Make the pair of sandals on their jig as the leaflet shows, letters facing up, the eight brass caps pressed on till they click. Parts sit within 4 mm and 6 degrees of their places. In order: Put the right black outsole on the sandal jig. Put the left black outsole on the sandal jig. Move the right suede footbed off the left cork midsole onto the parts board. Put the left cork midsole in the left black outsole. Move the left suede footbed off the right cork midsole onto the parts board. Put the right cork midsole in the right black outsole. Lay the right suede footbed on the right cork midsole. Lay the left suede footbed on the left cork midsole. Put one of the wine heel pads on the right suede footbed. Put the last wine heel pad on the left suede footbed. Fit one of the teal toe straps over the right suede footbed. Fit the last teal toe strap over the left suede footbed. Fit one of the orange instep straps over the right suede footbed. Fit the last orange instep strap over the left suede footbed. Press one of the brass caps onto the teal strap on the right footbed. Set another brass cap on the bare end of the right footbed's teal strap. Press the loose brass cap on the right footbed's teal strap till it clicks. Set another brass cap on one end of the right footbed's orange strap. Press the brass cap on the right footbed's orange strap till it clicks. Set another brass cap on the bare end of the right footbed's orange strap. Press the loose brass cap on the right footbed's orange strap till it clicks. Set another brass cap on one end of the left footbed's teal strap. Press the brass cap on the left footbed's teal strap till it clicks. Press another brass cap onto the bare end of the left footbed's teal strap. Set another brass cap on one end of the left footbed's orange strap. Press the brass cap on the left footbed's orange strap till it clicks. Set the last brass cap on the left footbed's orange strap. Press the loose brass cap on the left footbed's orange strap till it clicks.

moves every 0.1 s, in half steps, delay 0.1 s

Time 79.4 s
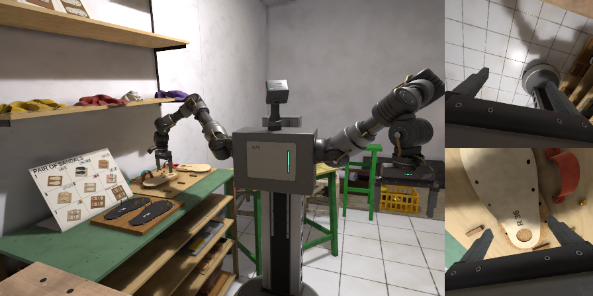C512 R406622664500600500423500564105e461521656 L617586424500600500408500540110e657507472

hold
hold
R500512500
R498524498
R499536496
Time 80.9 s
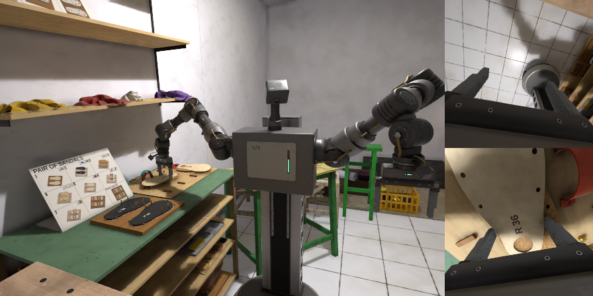C512 R406631664500600500424500565092e459527659 L617586424500600500408500540110e657507472

R500500502500500500490
R505496509500500500490
R511494518
R520496528
R524498535
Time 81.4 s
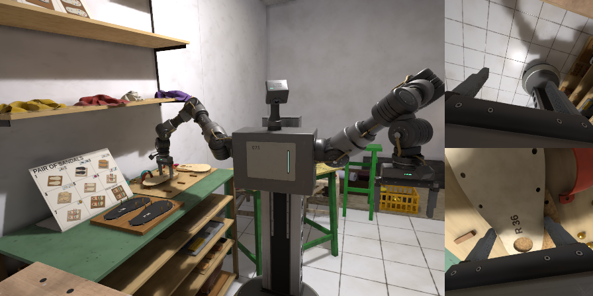C512 R408631667500600500424500565092e460526659 L617586424500600500408500540110e657507472

R529498542
R533498544
R533498544
R531498544
R529498544e513488498
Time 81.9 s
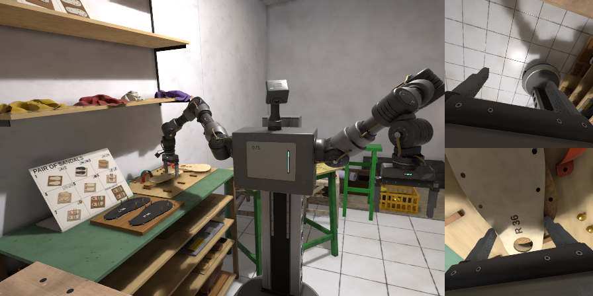C512 R415630677500600500424500565092e466525661 L617586424500600500408500540110e657507472

R526502537498500502500e503486492
R520508528496500501500e501490494
R511514516493500505500e502502502
R505516509489500506500e503508507
R502514502489500506511e505508507
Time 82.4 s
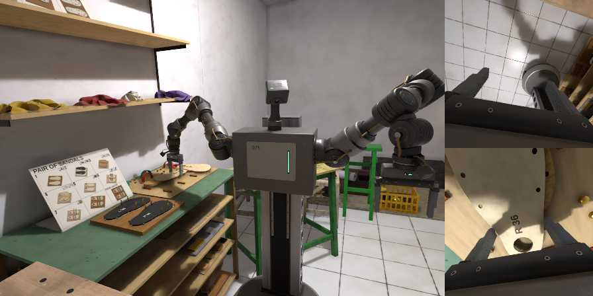C512 R419633683498600495424501564092e467524661 L617586424500600500408500540110e657507472

R502506500493500503500
hold
hold
hold
hold
R498502498500506500500
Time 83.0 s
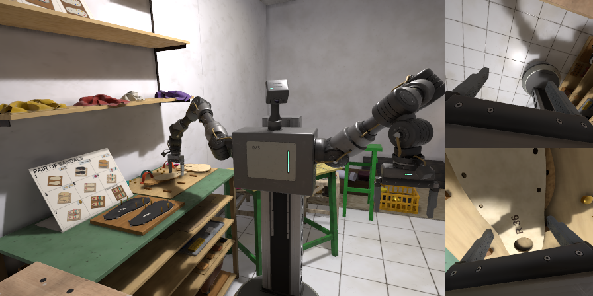C512 R419634683496600493424502564103e467525661 L617586424500600500408500540110e657507472

R497502493500512502460e497496495
R497502493500510502460
R499502496500504500460
R500500498500500500460
R500500500500500500490
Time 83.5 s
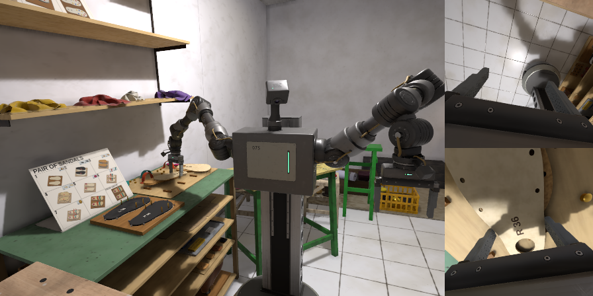C512 R419634683495600493427501569093e467524661 L617586424500600500408500540110e657507472

R500500500500500500490
R500500500500500500490
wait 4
R500494500
R500484500e494484489
R500470500e488468478
R500462498e485462471
R500470498e490472478
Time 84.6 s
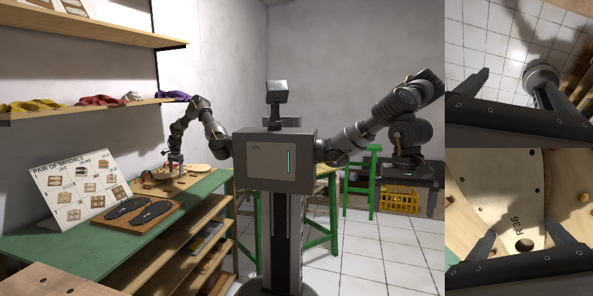C512 R419630683495600493427501569093e466519657 L617586424500600500408500540110e657507472

Re495490491
R502498502498500500500
hold
hold
hold
